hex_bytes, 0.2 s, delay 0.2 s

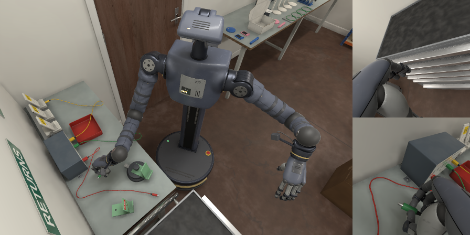R -353 1024 396, -11 95 -28, -93 0 37, 0, tips 18 36 105, 19 56 107, 7 45 62, -10 44 56, -22 42 50. L 441 785 285, 0 100 0, 31 0 95, 96, tips 15 12 123, 21 -106 124, 4 -106 125, -13 -107 122, -28 -104 102. Base. Camera 1107, 3 79 61, 100 -4 0

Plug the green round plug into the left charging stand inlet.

6829747277BF7E48BBFFF800800800800800800800800800800800800800800800800800800800800800000800800800800800800800800800800800800800800800800800800
